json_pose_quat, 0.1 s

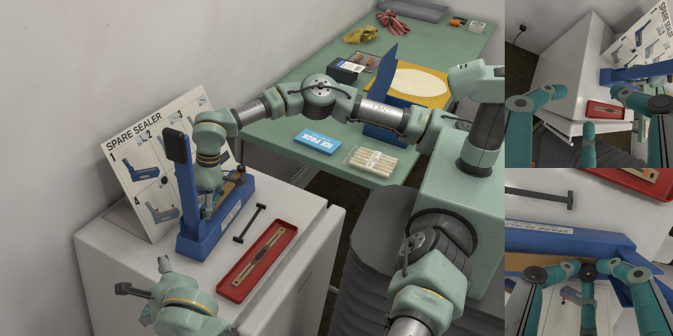R 596 66 103, -1 12 -99, 34 94 11, 24, tips 0 -20 147, 17 10 147, -18 9 147. L 472 409 221, 53 -54 -65, 50 -42 76, 63, tips 0 40 146, 34 -20 147, -34 -20 147. Base. Camera 102 903 968, 32 -74 -59, -90 -44 6
{"right": {"position": [0.596, 0.066, 0.103], "rotation": [0.014, -0.170, -0.984, -0.059], "gripper": 0.024, "thumb": [0.000, -0.020, 0.147], "index": [0.017, 0.010, 0.147], "middle": [-0.018, 0.009, 0.147]}, "left": {"position": [0.472, 0.409, 0.221], "rotation": [0.393, 0.829, 0.370, 0.146], "gripper": 0.063, "thumb": [0.000, 0.040, 0.146], "index": [0.034, -0.020, 0.147], "middle": [-0.034, -0.020, 0.147]}, "base": [0.000, 0.000, 0.000]}

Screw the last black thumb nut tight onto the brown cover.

{"right": {"position": [0.596, 0.065, 0.108], "rotation": [0.009, -0.032, -0.994, -0.105], "gripper": 0.030, "thumb": [0.000, -0.023, 0.147], "index": [0.021, 0.012, 0.147], "middle": [-0.021, 0.011, 0.147]}, "left": {"position": [0.472, 0.409, 0.222], "rotation": [0.393, 0.829, 0.370, 0.147], "gripper": 0.064}}
